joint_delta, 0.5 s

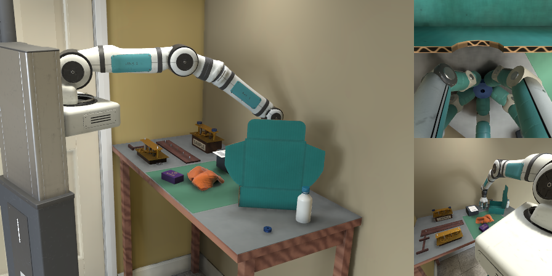R joints 29 80 47 0 53 -104, 676 -342 14, 0 0 -100, 26 97 0, 20, tips 0 -18 145, 16 -5 145, 10 14 145, -11 15 145, -17 -6 145. Torso joints 803. Camera -653 -1302 663, 69 67 -29, 70 -71 2

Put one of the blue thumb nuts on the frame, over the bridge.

R500482518502501499485t500505497i493503496m495492495r505493496l508503496
